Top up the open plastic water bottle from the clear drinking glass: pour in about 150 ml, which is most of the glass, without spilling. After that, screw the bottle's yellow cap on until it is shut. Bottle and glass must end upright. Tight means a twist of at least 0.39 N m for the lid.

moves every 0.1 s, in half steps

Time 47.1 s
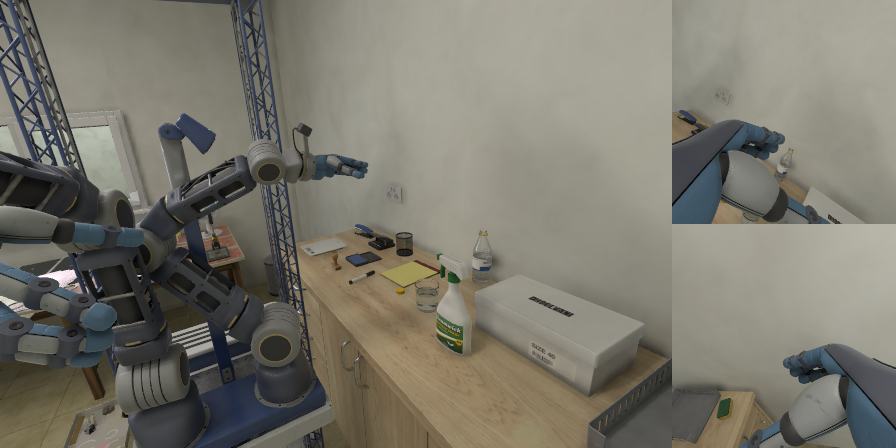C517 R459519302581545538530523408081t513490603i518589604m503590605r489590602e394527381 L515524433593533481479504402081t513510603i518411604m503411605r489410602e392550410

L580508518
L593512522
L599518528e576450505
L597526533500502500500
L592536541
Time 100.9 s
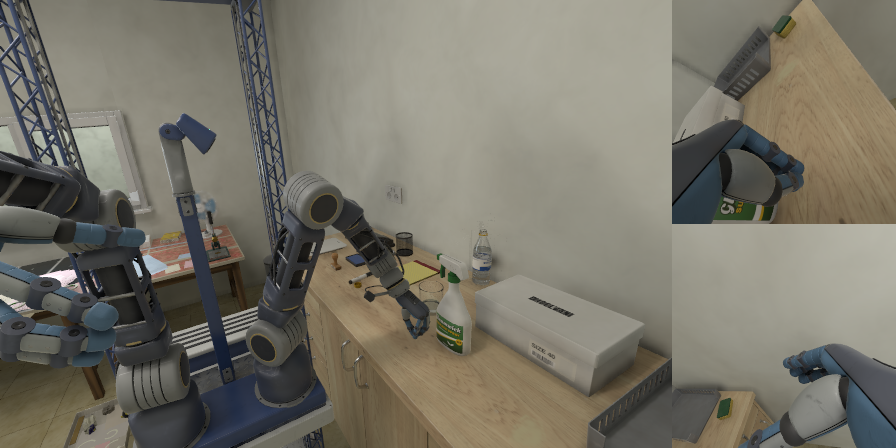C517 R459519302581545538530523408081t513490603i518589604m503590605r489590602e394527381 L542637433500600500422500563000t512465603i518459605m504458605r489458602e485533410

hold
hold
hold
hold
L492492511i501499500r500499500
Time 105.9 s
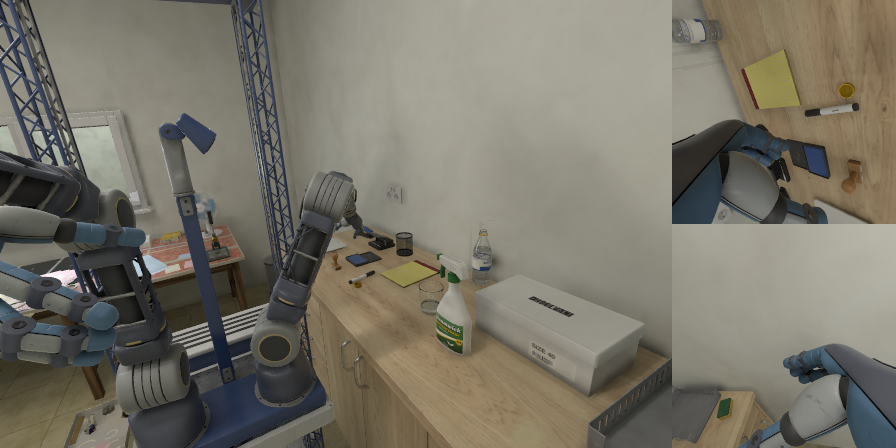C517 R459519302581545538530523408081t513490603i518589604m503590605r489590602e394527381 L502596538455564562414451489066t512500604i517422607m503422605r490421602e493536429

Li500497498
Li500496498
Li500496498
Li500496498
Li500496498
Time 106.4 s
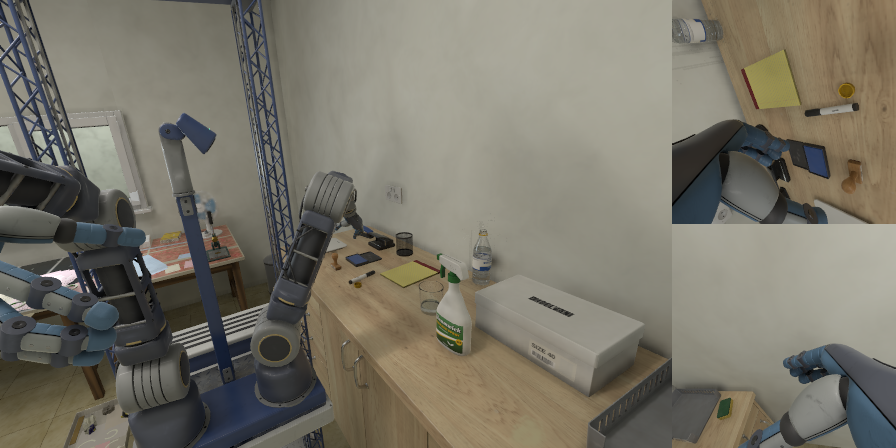C517 R459519302581545538530523408081t513490603i518589604m503590605r489590602e394527381 L502596538455564562414451489066t512500604i517422607m503422605r490421602e493536429

Li500496498
Li501496498
Li501497498
Li501497498
Li500497498
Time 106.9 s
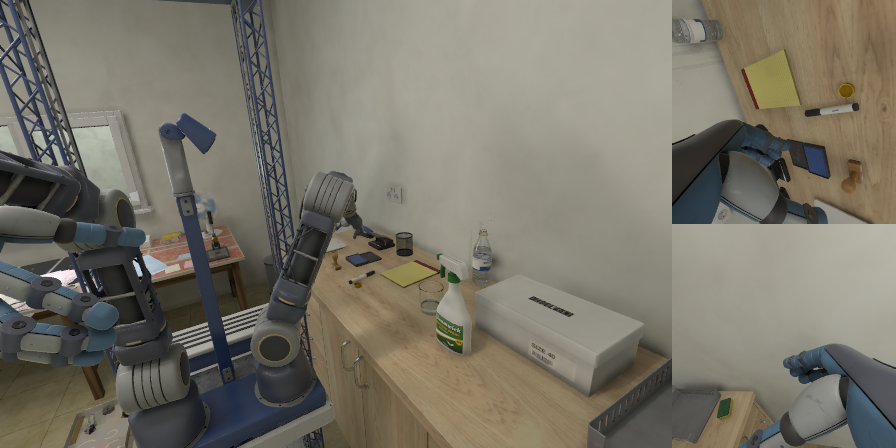C517 R459519302581545538530523408081t513490603i518589604m503590605r489590602e394527381 L502596538455564562414451489066t512500604i518422607m503422605r490421602e493536429

Li500496498
Li500496498
Li500496498
Li500497498
Li500497498
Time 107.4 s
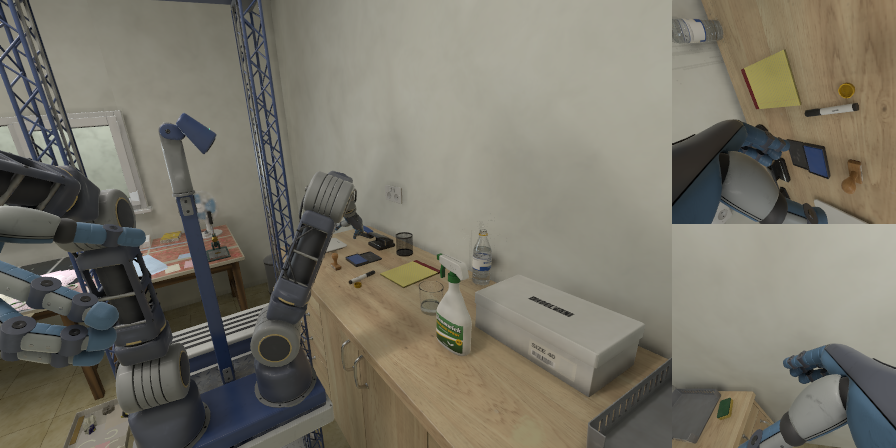C517 R459519302581545538530523408081t513490603i518589604m503590605r489590602e394527381 L502596538455564562414451489066t512500604i517422607m503422605r490421602e493536429

Li500497498
Li500496498
Li500496498
Li500496498
Li500496498
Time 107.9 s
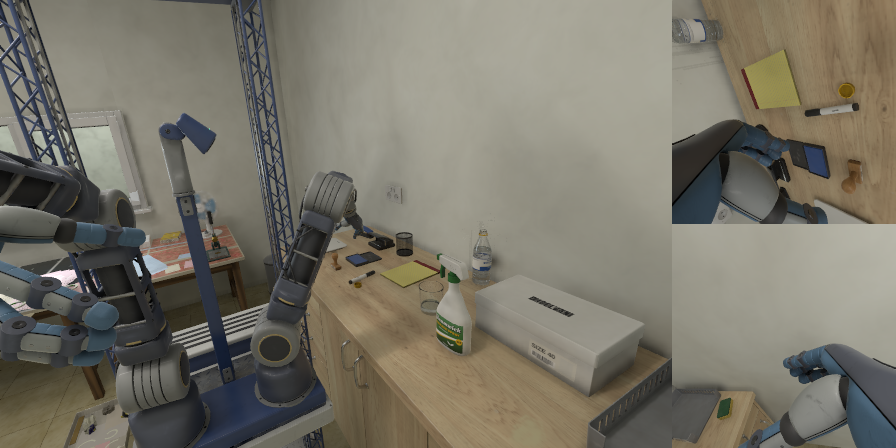C517 R459519302581545538530523408081t513490603i518589604m503590605r489590602e394527381 L502596538455564562414451489066t512500604i517422607m503422605r490421602e493536429

Li501496498
Li501496498
Li501497498
Li500497498
Li500497498
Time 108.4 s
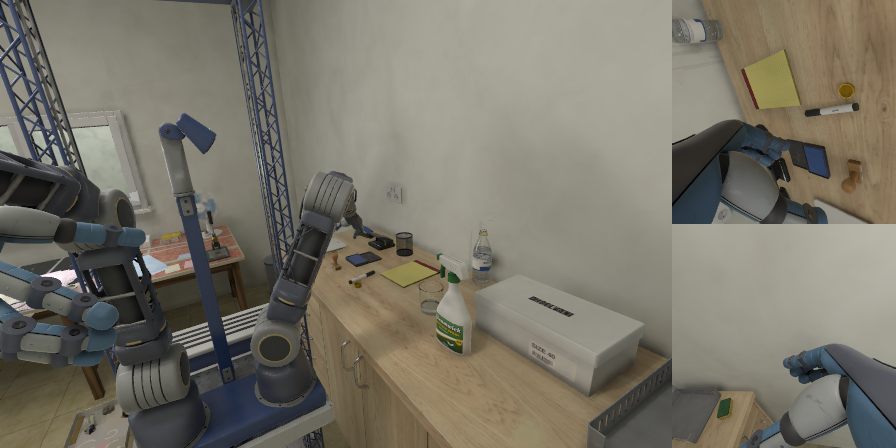C517 R459519302581545538530523408081t513490603i518589604m503590605r489590602e394527381 L502596538455564562414451489066t512500604i518422607m503422605r490421602e493536429

Li500496498
Li500496498
Li500498498
Lt500501500i499497498m500507499r500502500
Lt500505500i497494498m501526489r500517496
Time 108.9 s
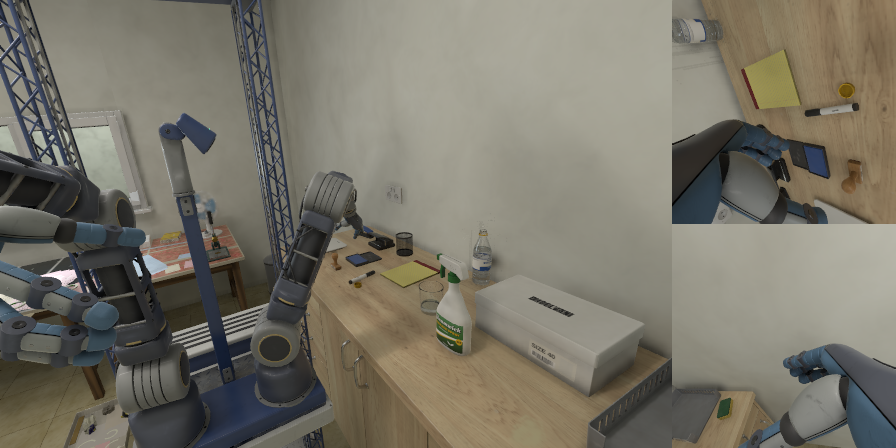C517 R459519302581545538530523408081t513490603i518589604m503590605r489590602e394527381 L502596538455564562414451489066t512500604i517421606m503423605r490421602e493536429

Lt500508500i496491498m501537474r501538482
Lt500509499i496492498m502533462r502542462
Lm501518467r502528459
Lr501511473
hold
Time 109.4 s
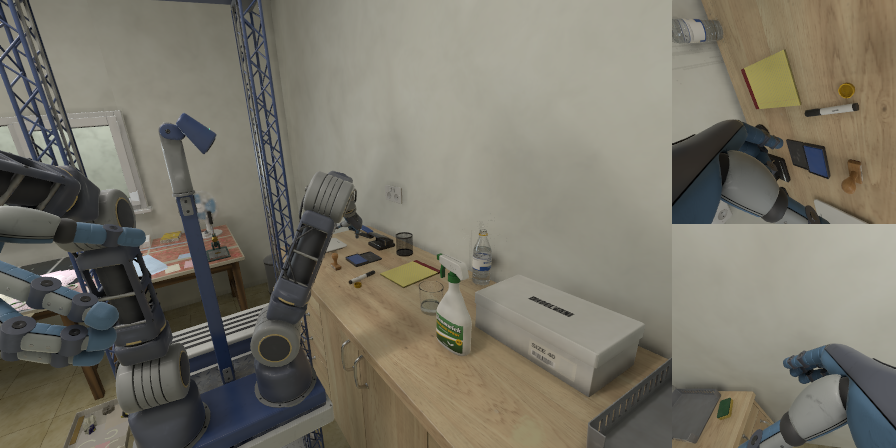C517 R459519302581545538530523408081t513490603i518589604m503590605r489590602e394527381 L502596538455564562414451489059t512510603i513413605m505463564r492466561e493536429

Lr500500495
hold
L500504502t500491501i500510500
L502514502499500496500t500489501i500512500
L504530501498500489500t500485501i500512500
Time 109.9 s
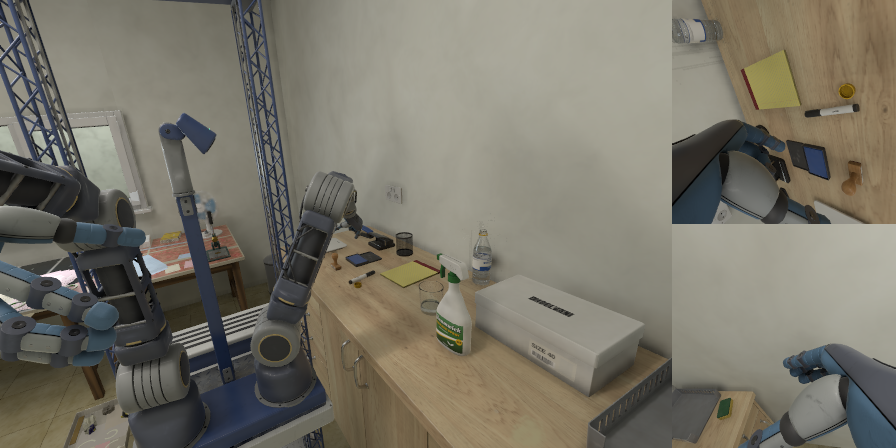C517 R459519302581545538530523408081t513490603i518589604m503590605r489590602e394527381 L502597538456565562413452489049t512504604i513422606m505463563r491466556e493536430

L506550501498500481500t500488500i500504500
L510572502497500475500t500496500i500502500
L512590500496500469500t500494500i500510500m500500499r500500499
L513596498496500467500t500498500i500503500m500500499r500499500
L511592498496500469500t500492500i500507500r500500499e464504560
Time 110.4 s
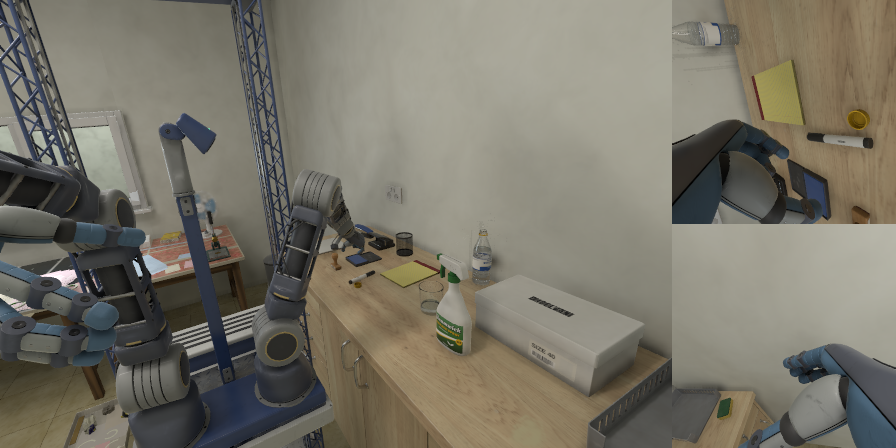C517 R459519302581545538530523408081t513490603i518589604m503590605r489590602e394527381 L506619537473576560404474490032t512492605i513432605m505463562r491466555e485535439

L510584500496500471500t500499500i500499500m500500501r500500501e480512559
L510578500496500471500t500496500i500506500m500500501r500500499
L508572502497500473500t500501500i500498500r500500501
L504554503500500482500
L500534502500500488500
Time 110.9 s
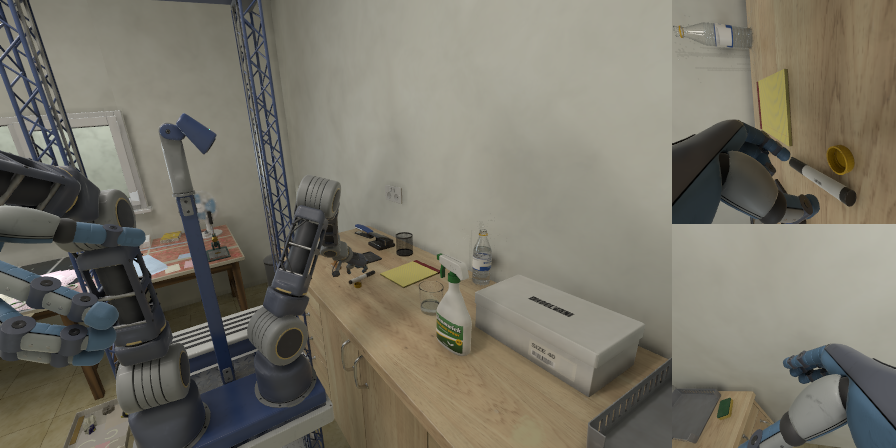C517 R459519302581545538530523408081t513490603i518589604m503590605r489590602e394527381 L509639537492582557401497490029t512490605i513433605m505463563r492466556e486541454

L500518502
hold
hold
hold
hold
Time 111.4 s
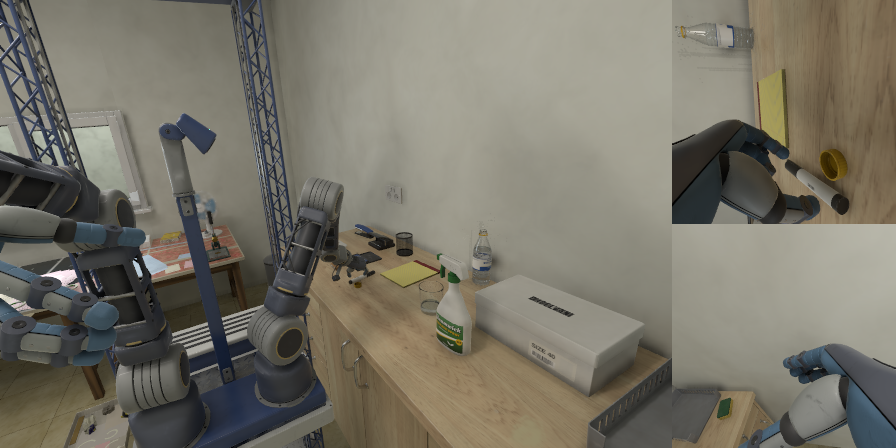C517 R459519302581545538530523408081t513490603i518589604m503590605r489590602e394527381 L509641537494582557400500490030t512490605i513431605m505463563r491466556e487542455

hold
hold
hold
hold
hold
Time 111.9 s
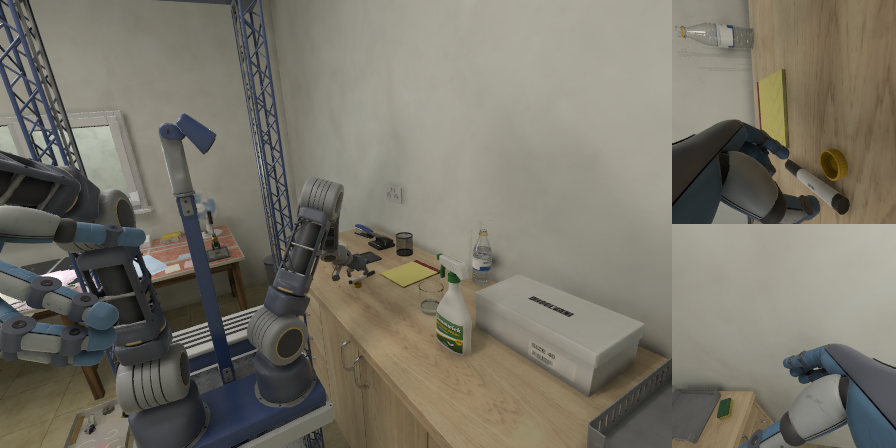C517 R459519302581545538530523408081t513490603i518589604m503590605r489590602e394527381 L509641537494582557400500490030t512490605i513431605m505463563r491466556e487542455

hold
hold
hold
hold
hold
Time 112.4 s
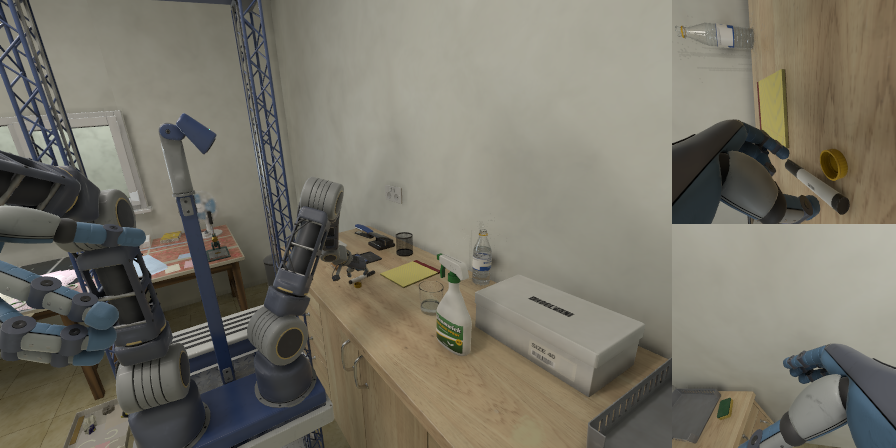C517 R459519302581545538530523408081t513490603i518589604m503590605r489590602e394527381 L509641537494582557400500490030t512490605i513431605m505463563r491466556e487542455

hold
hold
hold
hold
hold
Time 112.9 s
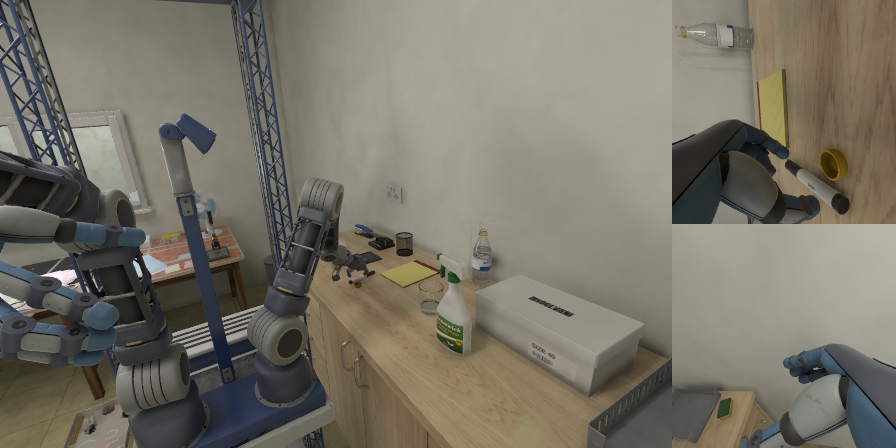C517 R459519302581545538530523408081t513490603i518589604m503590605r489590602e394527381 L509641537494582557400500490030t512490605i513431605m505463563r491466556e487542455

hold
hold
hold
hold
hold
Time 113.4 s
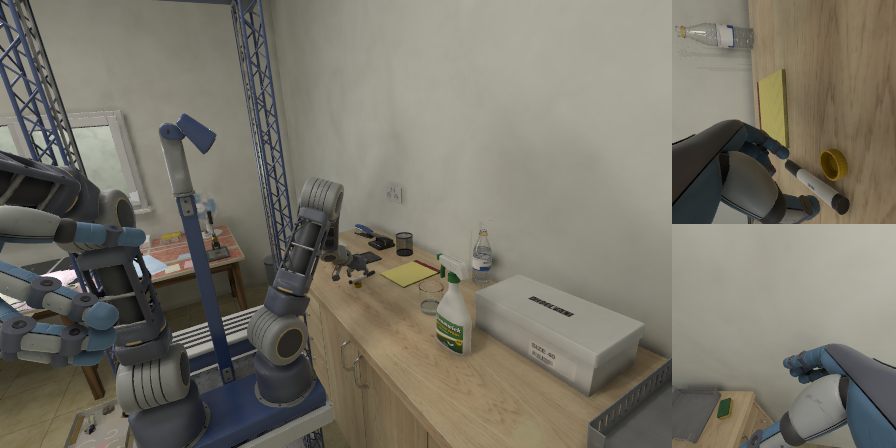C517 R459519302581545538530523408081t513490603i518589604m503590605r489590602e394527381 L509641537494582557400500490030t512490605i513431605m505463563r491466556e487542455

hold
hold
hold
hold
hold
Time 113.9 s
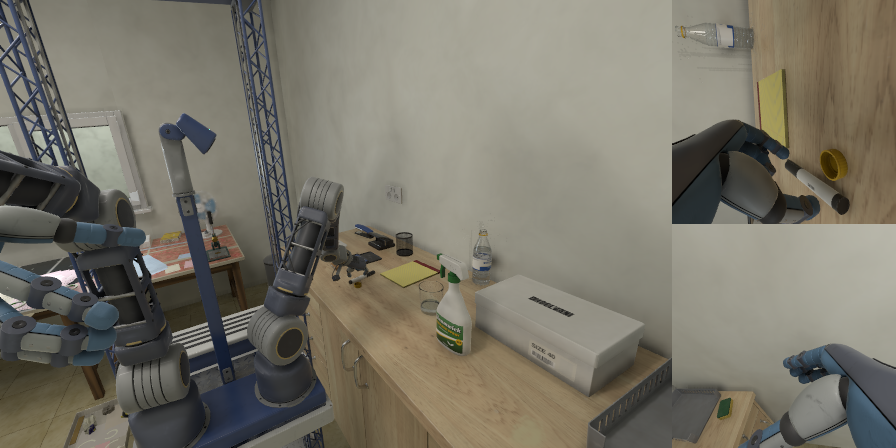C517 R459519302581545538530523408081t513490603i518589604m503590605r489590602e394527381 L509641537494582557400500490030t512490605i513431605m505463563r491466556e487542455

hold
hold
hold
hold
hold
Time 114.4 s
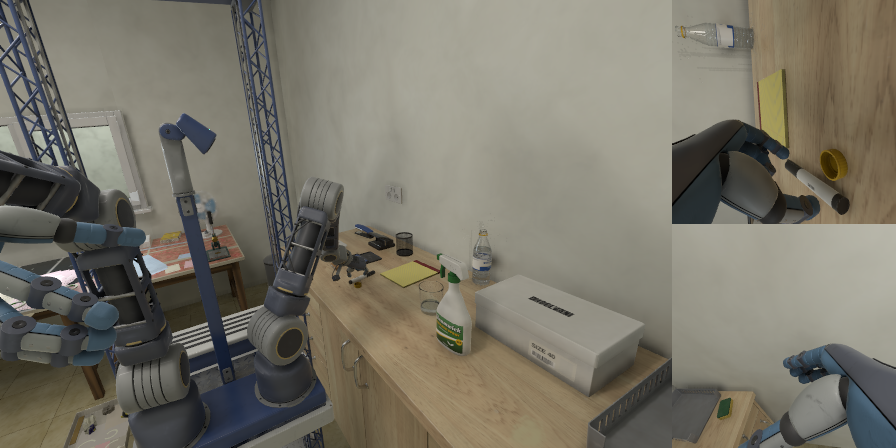C517 R459519302581545538530523408081t513490603i518589604m503590605r489590602e394527381 L509641537494582557400500490030t512490605i513431605m505463563r491466556e487542455

hold
hold
hold
hold
hold
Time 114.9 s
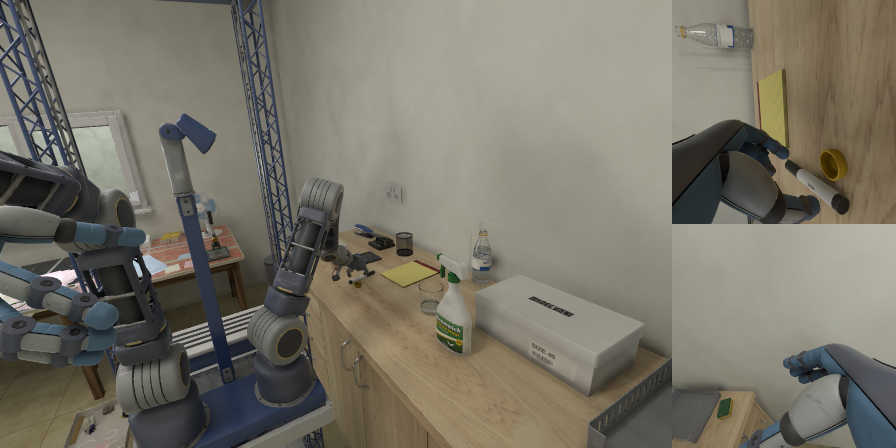C517 R459519302581545538530523408081t513490603i518589604m503590605r489590602e394527381 L509641537494582557400500490030t512490605i513431605m505463563r491466556e487542455

hold
hold
hold
hold
hold
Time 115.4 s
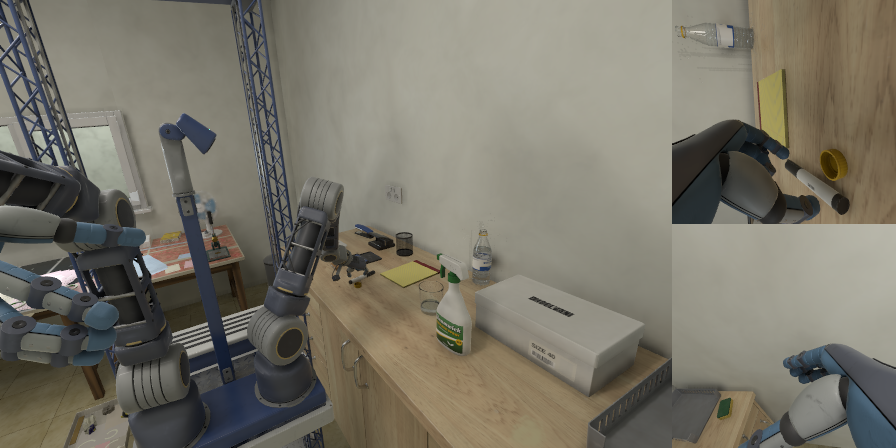C517 R459519302581545538530523408081t513490603i518589604m503590605r489590602e394527381 L509641537494582557400500490030t512490605i513431605m505463563r491466556e487542455

hold
L498508500
L498518500
L500530502
L500538502
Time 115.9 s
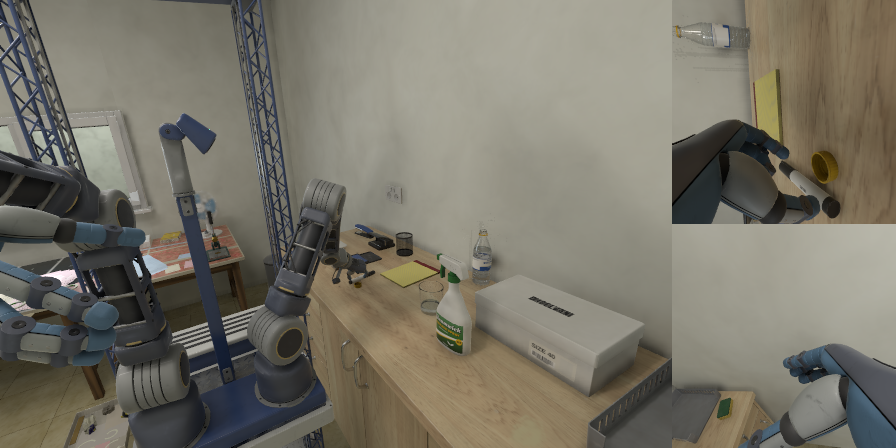C517 R459519302581545538530523408081t513490603i518589604m503590605r489590602e394527381 L509645537494582557400500490030t512490605i513431605m505463563r491466556e489544457

L500538500
L500530500
L498520502
L498512502
hold
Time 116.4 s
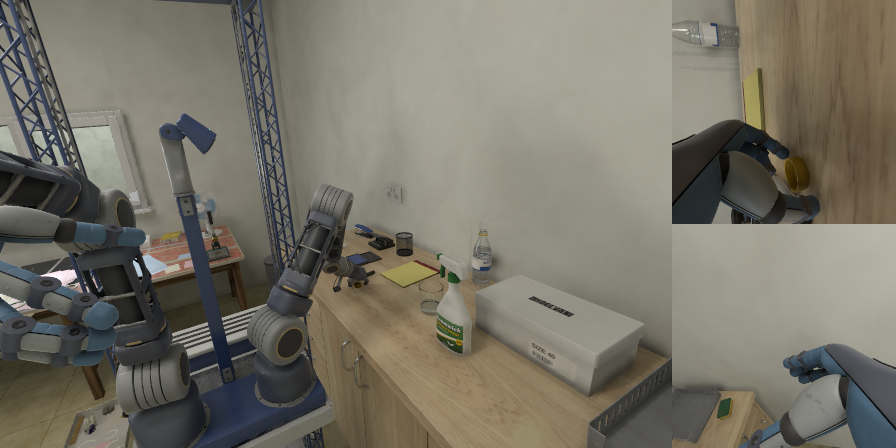C517 R459519302581545538530523408081t513490603i518589604m503590605r489590602e394527381 L509653537494582557400500490030t512490605i513431605m505463563r491466556e493549461

L500502500
hold
hold
Lt501500500
Lt501495500i501505500
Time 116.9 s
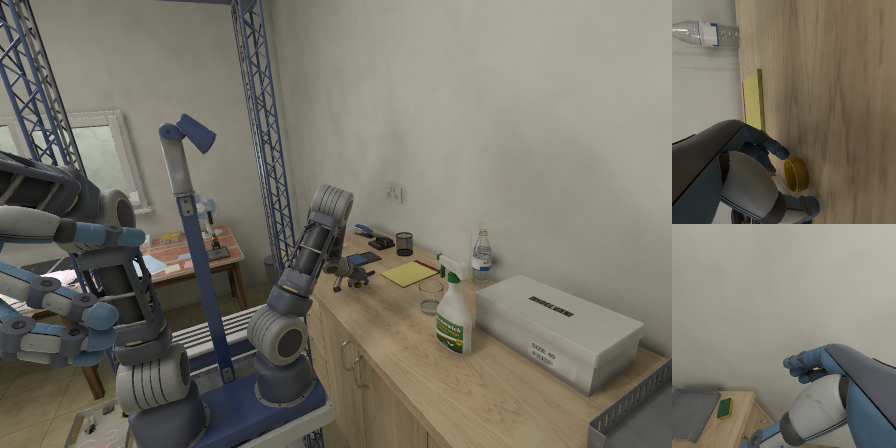C517 R459519302581545538530523408081t513490603i518589604m503590605r489590602e394527381 L509653537494582557400500490030t512490605i512431605m505463563r491466556e493549461

Li500505500
hold
Lt500495500i500505500
Li501505500
Lt501496500i501505500
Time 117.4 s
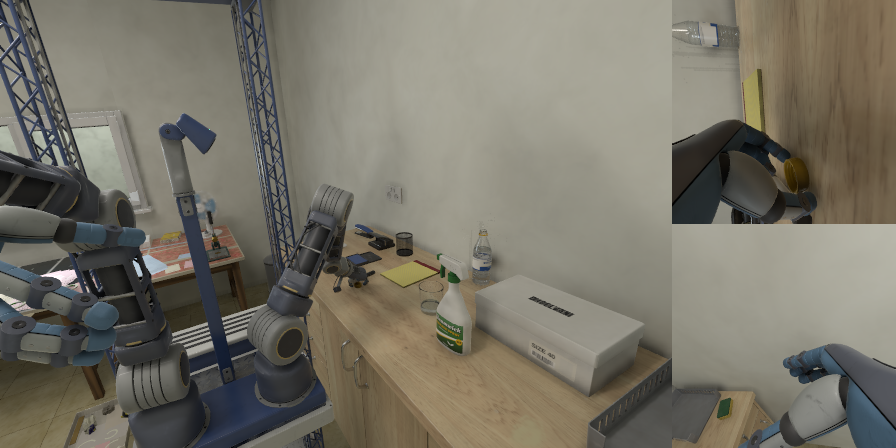C517 R459519302581545538530523408081t513490603i518589604m503590605r489590602e394527381 L509653537494582557400500490023t512485605i512436605m505463563r491466556e493549461

Lt501496500i501505500
Lt501495500i500505500
L498502502498500500500i500505500
Lt501495500i500506500
L498502502500500500500t501495500i501506500
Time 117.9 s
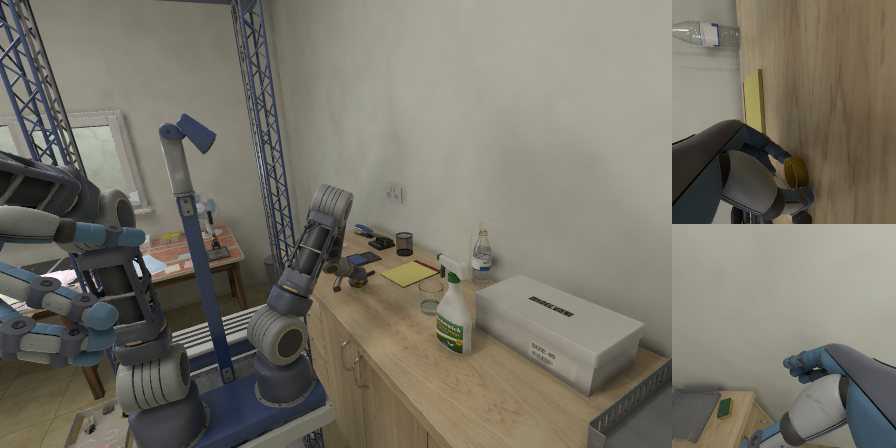C517 R459519302581545538530523408081t513490603i518589604m503590605r489590602e394527381 L509653537494582557400500490017t512481605i512440606m505464563r491466556e493549462

Lt501499500i501502500
Lt501495499i501506499m500500499r500500499
L498502500t502491498i502510498m500500497r500500497
Lt502488497i502513497
Lm500500497
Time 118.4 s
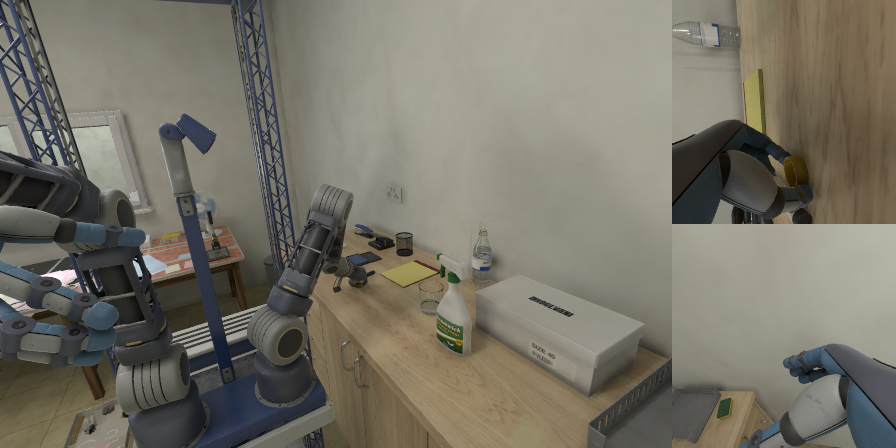C517 R459519302581545538530523408081t513490603i518589604m503590605r489590602e394527381 L509653537495582557400500490015t512479604i513441606m505463560r492466554e493549461

Lt501488497i502514496m500500497r500500498
Lr500500498
Li502513497m500500497r500500498
hold
Lm500500497r500500498
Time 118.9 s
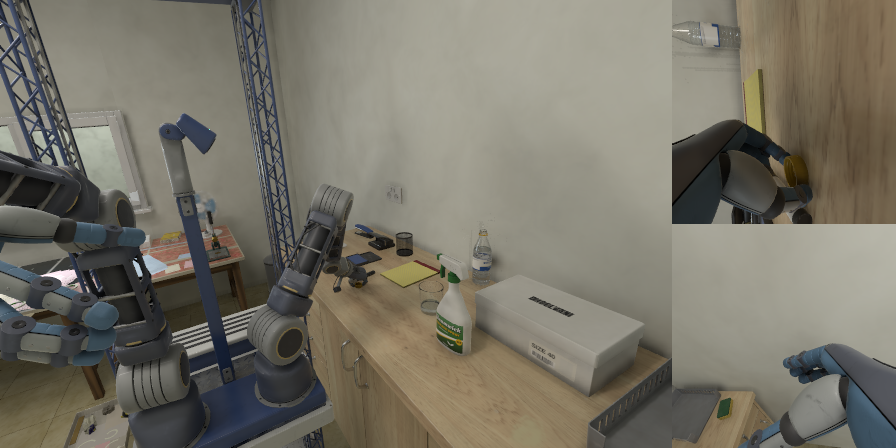C517 R459519302581545538530523408081t513490603i518589604m503590605r489590602e394527381 L509653537495582557400500490014t512479604i513442605m505463556r492466551e493549461

hold
Rt500502501i500498501m500498500r500498500
R501502504498498498500t500512501i500488501m500488500r500488500 L498494498m500499498r500499498
R507506507496496497500t500511501 L500486492
R513516515493490495500t500513500i500488500m500488500r500489500 L500472480498500500500t501491498i501510497r500499498
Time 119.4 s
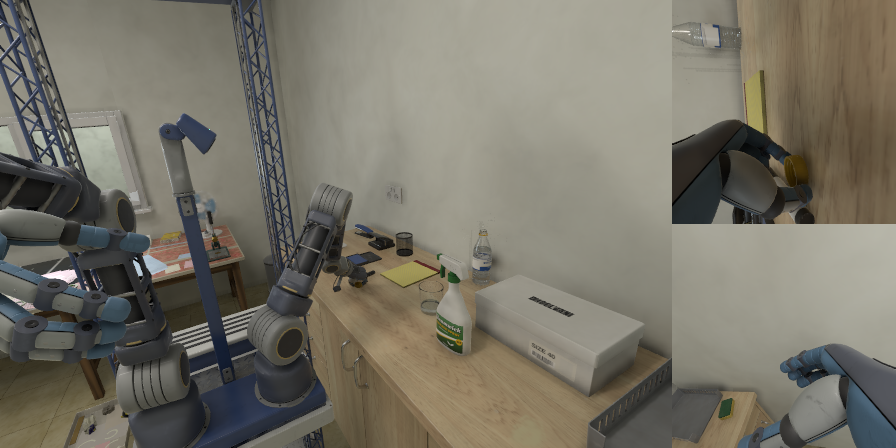C517 R460520303581545538532522408069t513498605i518579606m503581605r489581602e393527381 L509651536494582557400500490014t512479604i513442606m505463553r492465549e493548460

R522524525488484489500t500511500i500490500m500488500r500489500 L499460465496500499500t501494499i500507499r500499499
R530532532485480485500t500507500i500497500m500497500r500494500 L499452451492500500500t501495499m500500501r500499500
R536540536483476482500t500503500m500499500r500498500 L502452439484502501500t501494499m500500502r500500501
R539542538481474482500t500508500i500497500m500498500r500497500 L505460434475502501500r500500502
R539542538481472482500t501522497i500488499m500492499 L507470434469502502500m500500502
